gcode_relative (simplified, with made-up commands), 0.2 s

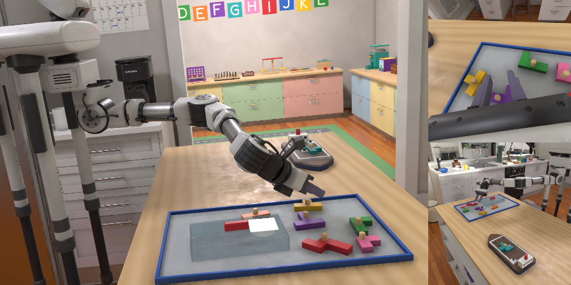R 859 -343 99, 71 37 -60, 47 -89 0, 30. Base. Camera 639 -1359 525, -2 97 -26, 100 0 -9

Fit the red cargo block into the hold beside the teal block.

G91 G1 X-10.5 Y-52.8 Z-3.1 A-0.1 B-0.3 C-3.1 S29.6
